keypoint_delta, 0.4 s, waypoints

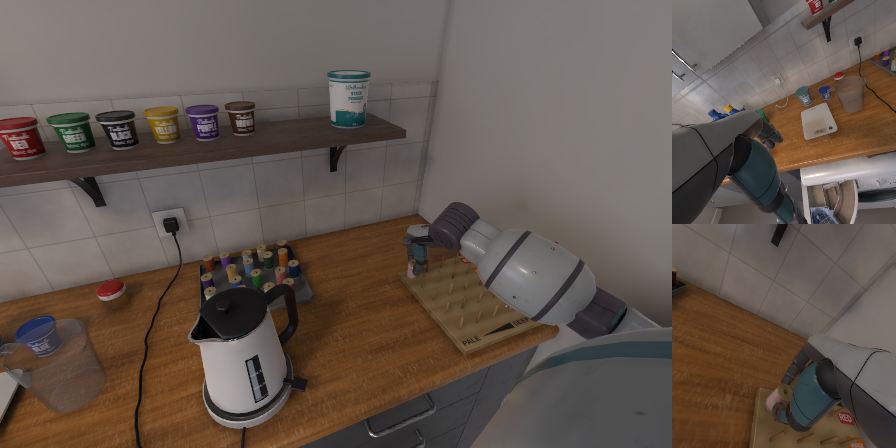R 225 566 706, -1 99 10, -6 -10 99, 16, tips 21 34 153, 23 84 155, 9 56 79. L -604 305 -72, 0 100 0, 64 0 -77, 119, tips 21 14 152, 30 -130 154, 6 -130 154. Base. Head -39 32. Camera 631, 0 52 85, 100 0 0

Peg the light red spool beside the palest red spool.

R496473499503500496502499505t500497500i500500500m500498511 L500500500 B500500500 E501500
